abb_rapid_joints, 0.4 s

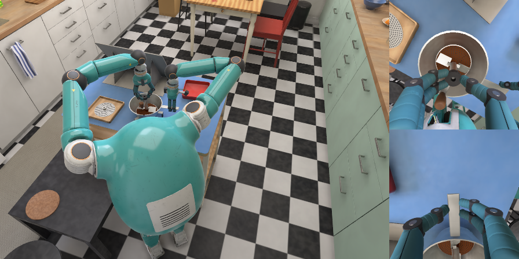R joints 95 91 -71 138 100 -82 -76, 331 -251 86, 1 1 -100, -82 58 0, 16, tips 0 -17 144, 12 16 146, -12 16 146. L joints 125 20 -82 77 -70 86 -20, 421 -127 145, 0 -1 -100, -22 -98 1, 19, tips 0 18 144, 12 -18 146, -12 -17 146. Torso joints 453. Base. Camera -565 132 1031, 56 -33 -76, -47 -88 3
T_ROB_R: MoveAbsJ [94.6,90.7,-71.1,138.2,100.4,-82.1,-75.7], vmax, fine, tool0;
T_ROB_R: g_MoveTo 15.5;
T_ROB_R: Set_thumb [0.0,-16.8,144.3];
T_ROB_R: Set_index [11.5,15.9,145.6];
T_ROB_R: Set_middle [-11.5,15.6,145.5];
T_ROB_L: MoveAbsJ [124.5,20.1,-81.8,77.4,-70.2,86.0,-20.2], vmax, fine, tool0;
T_ROB_L: g_MoveTo 18.7;
T_ROB_L: Set_thumb [0.0,18.4,144.4];
T_ROB_L: Set_index [11.5,-17.7,146.2];
T_ROB_L: Set_middle [-11.5,-17.1,146.0];
Set_torso [452.5];
Set_base [0.0,0.0,0.0];

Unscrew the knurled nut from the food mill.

T_ROB_R: MoveAbsJ [94.6,90.8,-71.1,138.3,100.3,-82.1,-75.6], vmax, fine, tool0;
T_ROB_R: g_MoveTo 1.0;
T_ROB_R: Set_thumb [0.0,12.2,129.1];
T_ROB_R: Set_index [11.5,-7.2,134.9];
T_ROB_R: Set_middle [-11.5,-7.4,134.8];
T_ROB_L: MoveAbsJ [127.8,20.6,-86.8,77.1,-65.5,82.6,34.0], vmax, fine, tool0;
T_ROB_L: g_MoveTo 4.0;
T_ROB_L: Set_thumb [0.0,-11.5,127.6];
T_ROB_L: Set_index [11.5,8.3,135.2];
T_ROB_L: Set_middle [-11.5,7.1,134.7];
Set_base [-0.1,0.0,0.0];
